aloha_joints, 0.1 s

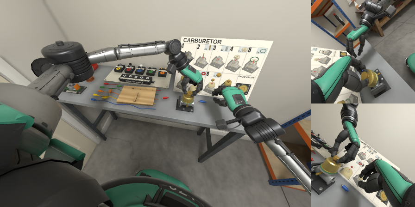R joints 16 44 -31 125 4 -33 40, 523 -96 105, 60 27 -75, 68 32 66, 8, tips 15 35 124, 21 58 125, 4 58 125, -12 59 122, -28 61 110. L joints 91 36 -90 88 110 -56 -40, 510 21 107, 0 -1 -100, -10 100 -1, 18, tips 16 -30 124, 24 -63 126, 6 -64 125, -10 -43 56, -22 -41 51. Torso joints 277. Base. Head 21 45. Camera 115 30 466, 59 26 -77, 36 -93 -3
[1.592, 0.628, -1.576, 1.536, 1.918, -0.981, -0.697, 0.19, 0.016, -0.030, 0.124, 0.024, -0.063, 0.126, 0.006, -0.064, 0.125, -0.010, -0.043, 0.056, -0.022, -0.041, 0.051, 0.271, 0.776, -0.538, 2.175, 0.063, -0.572, 0.701, 0.08, 0.015, 0.035, 0.124, 0.021, 0.058, 0.125, 0.004, 0.058, 0.125, -0.012, 0.059, 0.122, -0.028, 0.061, 0.110, 0.277, 0.000, 0.000, 0.000, 0.375, 0.790]

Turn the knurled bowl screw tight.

[1.529, 0.461, -1.469, 1.244, 2.065, -1.334, -1.252, 0.04, 0.017, -0.045, 0.119, 0.023, -0.054, 0.123, 0.006, -0.058, 0.122, -0.010, -0.043, 0.056, -0.021, -0.041, 0.051, 0.270, 0.775, -0.538, 2.175, 0.062, -0.571, 0.701, 0.08, 0.015, 0.036, 0.125, 0.021, 0.058, 0.125, 0.004, 0.058, 0.125, -0.012, 0.059, 0.122, -0.028, 0.061, 0.110, 0.277, 0.000, 0.000, 0.000, 0.374, 0.790]
